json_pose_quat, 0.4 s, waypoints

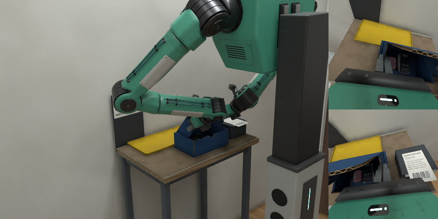R 343 -94 127, 77 0 -63, -2 -100 -2, 3. L 339 98 126, 78 0 -63, 2 -100 3, 2. Base. Camera -746 1044 699, 76 -57 -32, -61 -79 -4
{"right": {"position": [0.343, -0.094, 0.127], "rotation": [0.007, -0.904, 0.015, -0.428], "gripper": 0.003}, "left": {"position": [0.339, 0.098, 0.126], "rotation": [0.010, 0.903, 0.016, 0.430], "gripper": 0.002}, "base": [0.000, 0.000, 0.000]}

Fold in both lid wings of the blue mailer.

{"right": {"position": [0.342, -0.096, 0.123], "rotation": [0.011, -0.907, 0.012, -0.422]}, "left": {"position": [0.340, 0.099, 0.126], "rotation": [0.007, 0.905, 0.015, 0.424], "gripper": 0.030}}
